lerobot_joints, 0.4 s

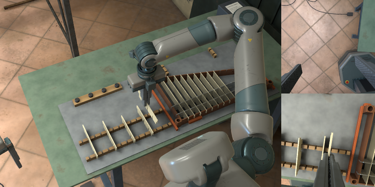R joints 116 44 -114 119 -76 77 81, 523 -215 112, 1 1 -100, -21 -98 -1, 2. L joints 129 61 -109 112 -67 97 -130, 505 364 238, 0 0 -100, 0 -100 0, 128. Torso joints 629. Base. Camera -139 324 1257, 49 -38 -79, -61 -79 0
{"right_j1.pos": 116.4, "right_j2.pos": 43.9, "right_j3.pos": -113.7, "right_j4.pos": 118.8, "right_j5.pos": -75.8, "right_j6.pos": 76.5, "right_j7.pos": 81.3, "right_grip.pos": 1, "left_j1.pos": 128.8, "left_j2.pos": 60.6, "left_j3.pos": -109.3, "left_j4.pos": 111.8, "left_j5.pos": -67.4, "left_j6.pos": 97.0, "left_j7.pos": -130.5, "left_grip.pos": 100, "t1.pos": 629.4, "forward.pos": 0.0, "left.pos": 0.0, "turn_left.pos": 0.0}

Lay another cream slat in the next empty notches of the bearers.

{"right_j1.pos": 119.7, "right_j2.pos": 60.1, "right_j3.pos": -116.8, "right_j4.pos": 121.5, "right_j5.pos": -78.0, "right_j6.pos": 81.9, "right_j7.pos": 69.1, "right_grip.pos": 0, "left_j1.pos": 128.7, "left_j2.pos": 60.6, "left_j3.pos": -109.4, "left_j4.pos": 111.9, "left_j5.pos": -67.6, "left_j6.pos": 96.9, "left_j7.pos": -130.5, "left_grip.pos": 100, "t1.pos": 630.5, "forward.pos": 0.1, "left.pos": 0.1, "turn_left.pos": 0.0}
